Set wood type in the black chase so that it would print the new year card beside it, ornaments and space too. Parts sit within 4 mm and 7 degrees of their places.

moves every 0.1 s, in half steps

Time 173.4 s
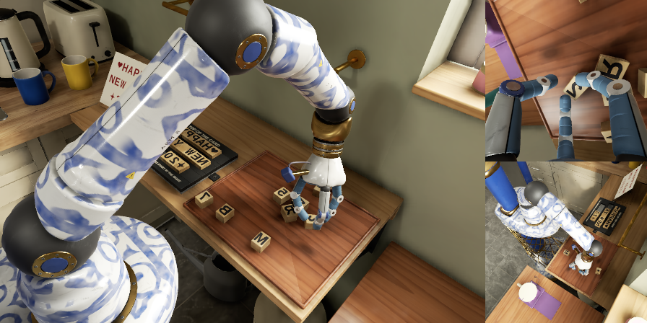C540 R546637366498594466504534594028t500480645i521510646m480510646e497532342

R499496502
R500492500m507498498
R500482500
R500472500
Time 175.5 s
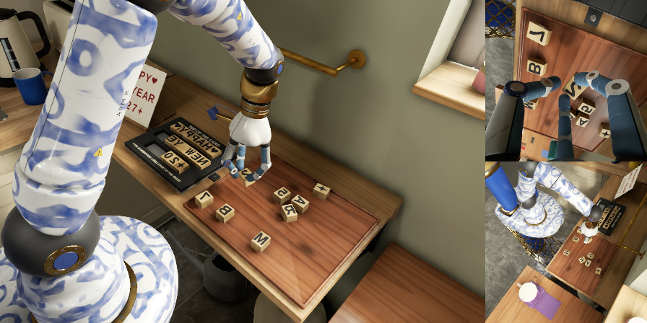C540 R506626389489599488581516557025t500483645i521510646m480509646e474516343

R381500572509582505500
R384498571509582508500
R386498573508580512500e469492505
R386498573507580514500e474496509
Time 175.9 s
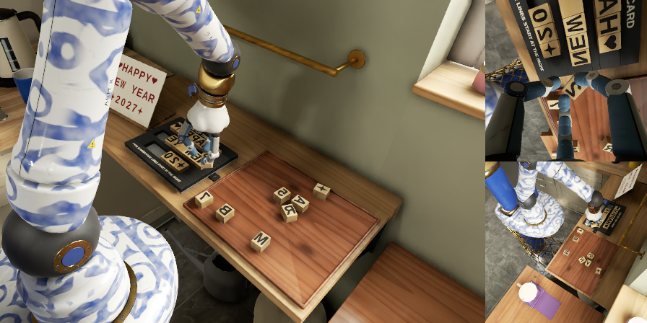C540 R481626404482598503598518505025t500483645i521510646m480509646e466514345

R387502571504580517500
R390506571504578520500
R402512563504570520500
R420516552501558517500
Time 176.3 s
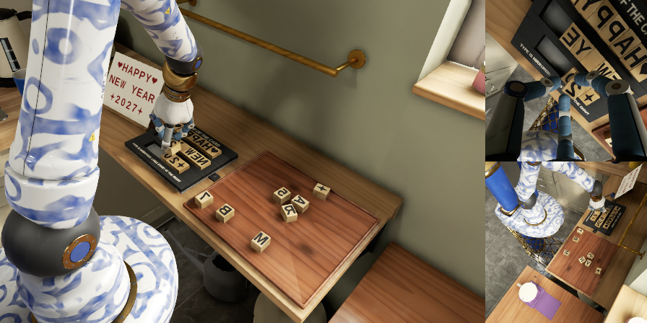C540 R457628420476595518581530450025t500483645i521510646m480509646e460514349

R447514536502538513500
R472512520502520507500
R491506508502508504500
hold
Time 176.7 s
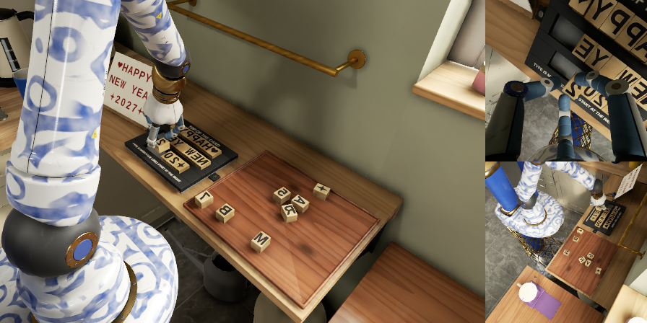C540 R451630424474594522572534439025t500483645i521510646m480509646e459515352

hold
hold
hold
R499504502
R497506503
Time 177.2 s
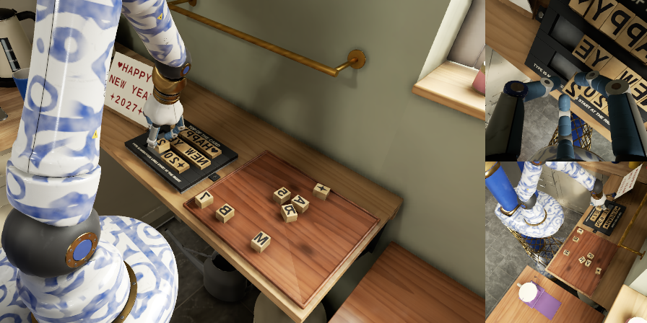C540 R451630424473594522572534440025t500483645i521510646m480509646e459516352

R499508502
R500510500
R500510500
R500510500
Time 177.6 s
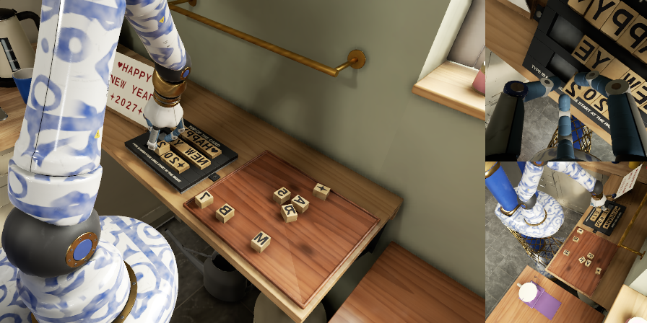C540 R451632425473594522572534440025t500483645i521510646m480509646e460516353

R500508500
R500508500
R500510500
R500510497
